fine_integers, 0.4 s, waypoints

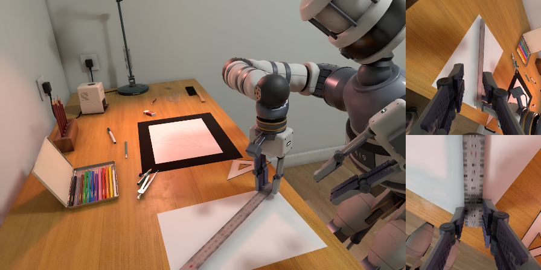R 364 35 784, -2 -2 -100, 59 -81 0, 24. L 358 243 924, 62 -30 -73, 49 -57 66, 28. Camera 633 573 1201, -19 -88 -43, -97 24 -6
36446,3547,78354,29752,9730,-314,2437,35843,24303,92360,22898,9804,6438,2753

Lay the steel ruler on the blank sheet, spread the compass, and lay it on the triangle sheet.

36472,3552,77146,29773,9689,-356,3937,35846,24302,92363,22886,9792,6431,2753
